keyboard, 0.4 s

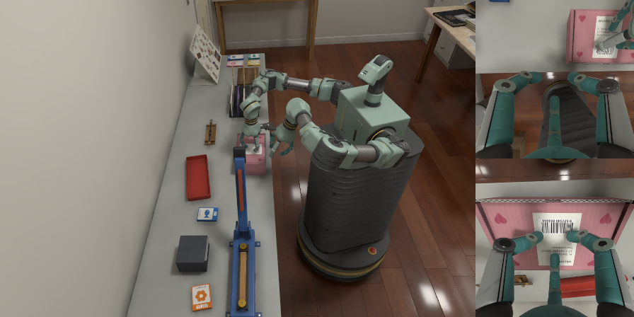R -1 1080 1205, 0 100 0, -55 0 -83, 44, tips 0 -30 147, 26 15 147, -25 15 147. L 100 971 1039, -36 93 2, -42 -19 89, 48, tips 0 32 146, 28 -16 147, -28 -16 147. Base. Camera 1175, -5 69 72, 100 7 0

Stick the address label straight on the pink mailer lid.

R> d1 f2 s1 L> d1 r21 s23 l3 z6 thumb 0 1 0 index 1 -1 0 middle -1 -1 0
